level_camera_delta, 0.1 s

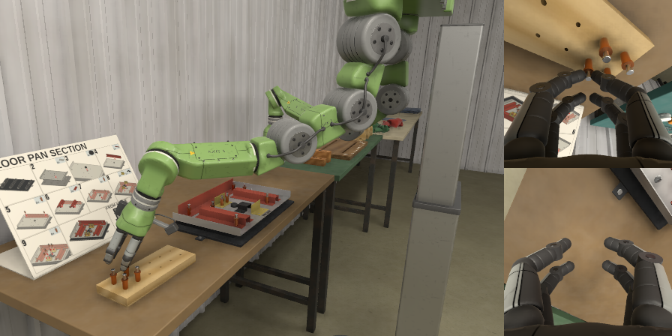R 98 383 1503, 1 100 0, -96 1 -27, 43, tips 19 -30 147, 18 30 147, -18 29 146, -18 -29 146. L -293 437 779, -42 91 1, -1 0 -100, 7, tips 18 11 147, 18 -11 146, -18 -10 146, -18 10 146. Base. Camera 1352, 1 27 96, 100 -2 0

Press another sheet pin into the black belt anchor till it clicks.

R500500500500500500499t500500500i500500500m500500500r500500500 L500501500500500500505t500503500i500498501m500505500r500495500 B500500500
